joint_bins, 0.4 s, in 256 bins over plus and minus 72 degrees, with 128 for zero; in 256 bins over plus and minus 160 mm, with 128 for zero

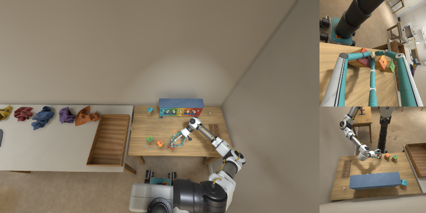R joints 41 43 -62 91 113 -84 -37, 374 -80 915, -53 64 -55, 48 76 43, 14, tips 0 -13 199, 13 7 199, -11 6 199. Torso joints 528. Base. Camera 45 -4 2040, 54 5 -84, 8 -100 0

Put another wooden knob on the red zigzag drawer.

127 122 130 110 139 119 116 0 128 127 129 127 129 128 128 128 128 128 128 128 128
